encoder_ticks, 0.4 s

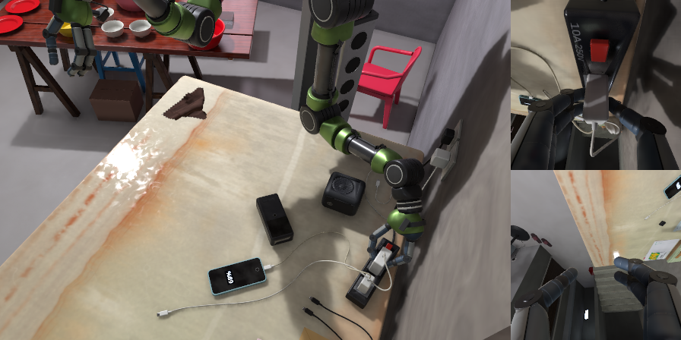R joints -34 67 76 -46 -107 -102, 717 105 1271, 48 25 -84, -48 87 -2, 52, tips 0 -35 145, 12 34 146, -12 34 147. L joints 92 -5 113 21 -57 -149, 189 683 846, 63 23 -74, -34 94 0, 21, tips 0 20 144, 12 -19 146, -12 -18 146. Torso joints 573. Base. Camera 693 884 1752, -31 -54 -78, -87 49 1
1662,2813,2918,1525,827,887,52,0,-35,145,12,34,146,-12,34,147,3092,1996,3335,2282,1405,355,21,0,20,144,12,-19,146,-12,-18,146,573,0,0,2048

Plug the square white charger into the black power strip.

1662,2814,2919,1525,826,886,52,0,-35,146,12,34,146,-12,34,146,3090,1997,3335,2276,1399,357,7,0,-7,131,12,2,137,-12,3,137,573,0,0,2048
